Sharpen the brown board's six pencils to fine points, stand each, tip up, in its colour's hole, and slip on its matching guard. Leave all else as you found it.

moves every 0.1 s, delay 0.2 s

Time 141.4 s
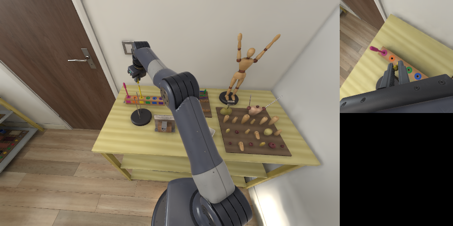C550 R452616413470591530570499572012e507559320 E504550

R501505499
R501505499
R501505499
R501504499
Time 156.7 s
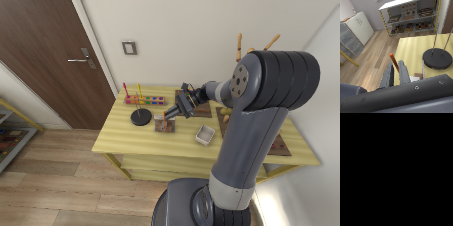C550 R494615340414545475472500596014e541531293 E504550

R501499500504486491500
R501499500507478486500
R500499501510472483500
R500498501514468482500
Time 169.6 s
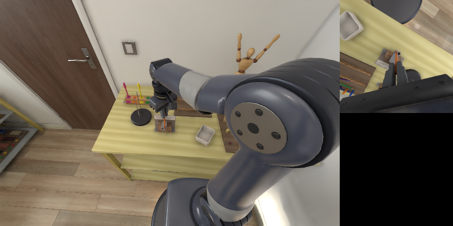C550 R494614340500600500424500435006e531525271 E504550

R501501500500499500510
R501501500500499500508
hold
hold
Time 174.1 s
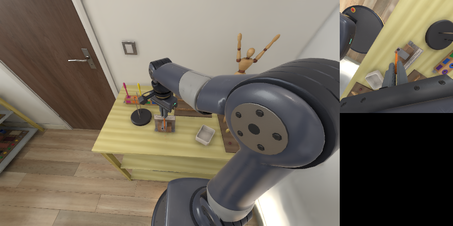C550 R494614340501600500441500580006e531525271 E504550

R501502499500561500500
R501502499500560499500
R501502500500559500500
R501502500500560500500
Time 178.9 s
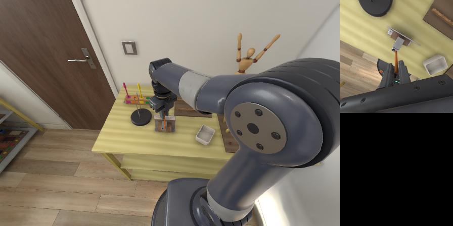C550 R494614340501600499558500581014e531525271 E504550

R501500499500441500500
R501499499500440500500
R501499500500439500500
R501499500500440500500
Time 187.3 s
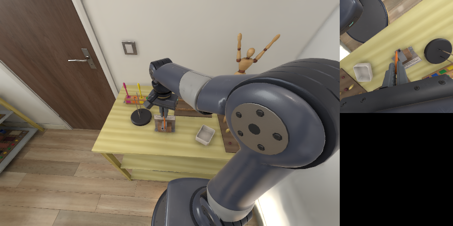C550 R494614340501600500417500555006e531525271 E504550

R502501499500560500500
R502501499500560500500
R502501499500560499500
R501501499499560499500
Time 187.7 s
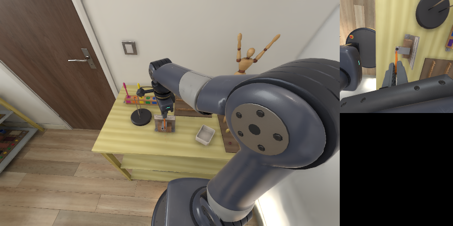C550 R494614340501600500490500600006e531525271 E504550

R501501500499559500500
R501501500500560500500
R501501499500559500500
R501501499500560500500
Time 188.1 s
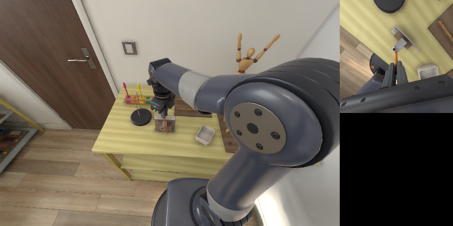C550 R494614340501600499572499569006e531525271 E504550

R501501500500560500500
R501501500500560500500
R501501500500560499500
R502501500500559499500
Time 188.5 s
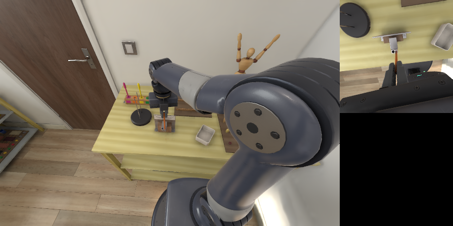C550 R494614340500600499597499476006e531525271 E504550

R502501499500560499500
R502501499500559499500
R501501499500560499500
R501501499500559499500
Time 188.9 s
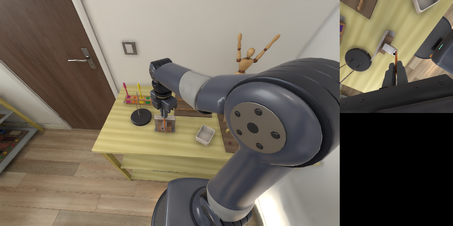C550 R494614340500600499551499414006e531525271 E504550

R502501499500560499500
R502501499499561500500
R501501499499561500500
R501501499500552500500
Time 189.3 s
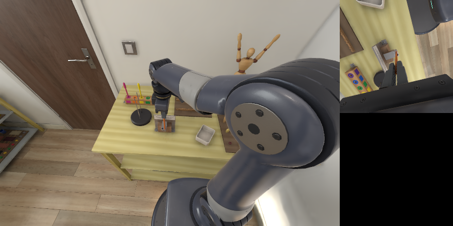C550 R494614340500600500464500407006e531525271 E504550

R501501499500530500500
hold
hold
R501501499499500500510
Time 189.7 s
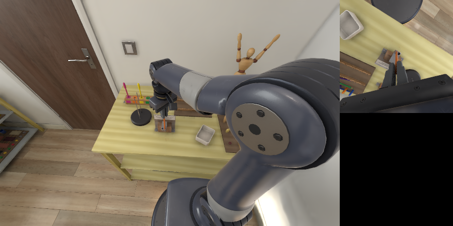C550 R494614340500600500425500434006e531525271 E504550

R501501499499500500508
R501500500500500499511
R501501500498496497500
R500503499494491495500
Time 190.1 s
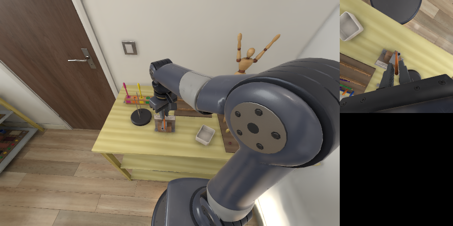C550 R494614340501600499425501434018e531525271 E504550

R500507500490483488500
R501511500485474481500
R501513499484469475500
R502514499486468472500
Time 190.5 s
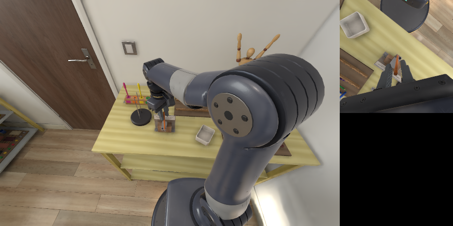C550 R494618340525596485448500414022e523529281 E504550

R503513499490468471500
R503511500494469471500
R503510500497470472500
R504510501500472473500
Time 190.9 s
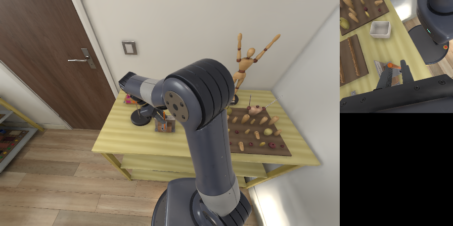C550 R495623340564576492488500401022e507537290 E504550

R504509501504472474500
R503509502507473475500
R502508502509473476500
R502507502510474478493
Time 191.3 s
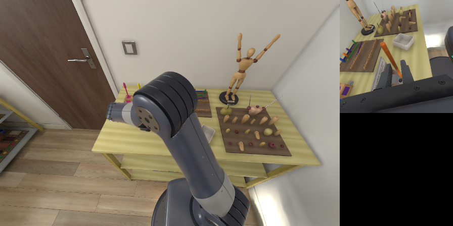C550 R496627341586540532535500406022e495542289 E504550

R502507502511476481500
R501507503513477482500
R500504502511482487500
R500503501508488492500
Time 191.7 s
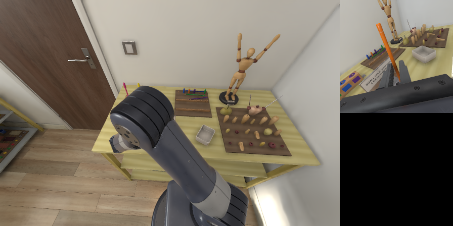C550 R496630342577511562563499422015e484549286 E504550

R501501501504494496500
hold
hold
R501500499500500500485
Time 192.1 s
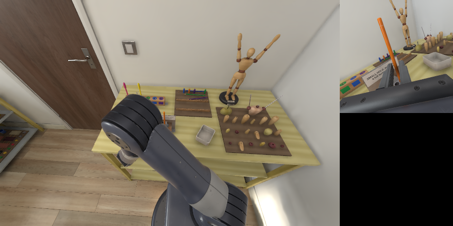C550 R496631343570500572572499430015e481552287 E504550

hold
R501499500
hold
hold
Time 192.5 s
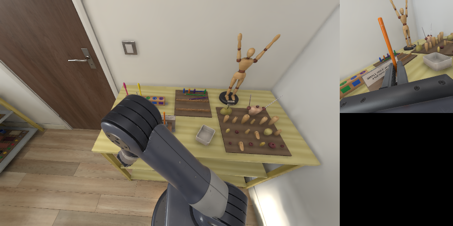C550 R496631343570500572572499430006e481552287 E504550

R501500500
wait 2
R501496500
R501490500
R501482500
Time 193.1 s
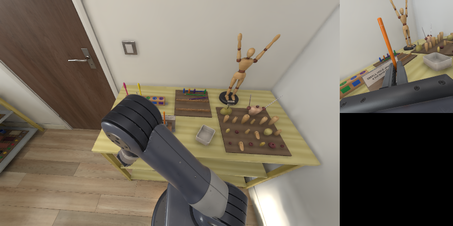C550 R496630343570500572572499430006e481552286 E504550

R500475501
R497467505498500498500
R491461512495499495500
R485461521489497488500
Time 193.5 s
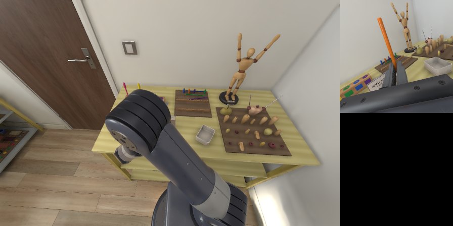C550 R495620344570500572572497430006e488545283 E504550

R480464527482496481500
R478468530477495475500
R478473530475493471500
R478476530474493469500
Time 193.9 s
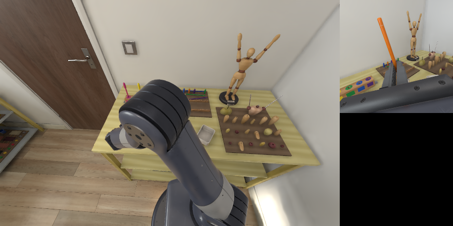C550 R487604355567501575569463439006e495540282 E504550

R478478530475493469500
R477480531475493468500
R476481532476492467500
R475484533477492466500
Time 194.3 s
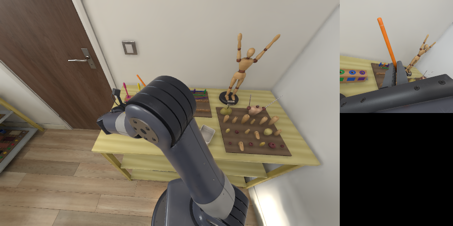C550 R477595369560503580545416469006e496540285 E504550

R474486535477492464500
R473490536478492464500
R472493536479492463500
R471498538479492461500
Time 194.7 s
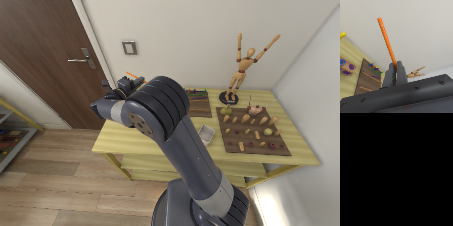C550 R466589384553503585497400505006e493544290 E504550

R470503539480492459500
R471512539480491457500
R471521537481491455500
R474530532483492455500
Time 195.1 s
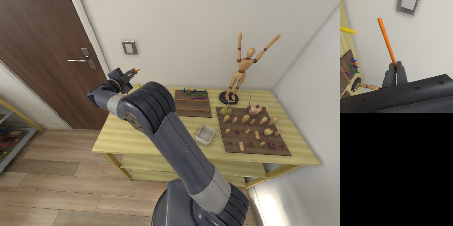C550 R452591403543502590434432533006e486555299 E504550

R478540528484492455500
R484549521487494462500
R490551512491496472500
R495548506495497483500
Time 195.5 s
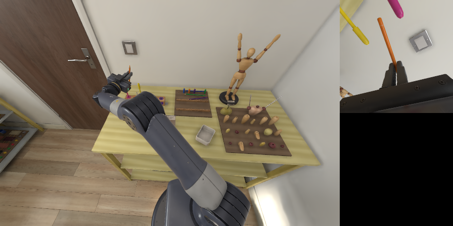C550 R444606414536499593408484535006e480570308 E504550

R499537501498498494500
R501523499499500499500
R501511499
R501504499500500500500
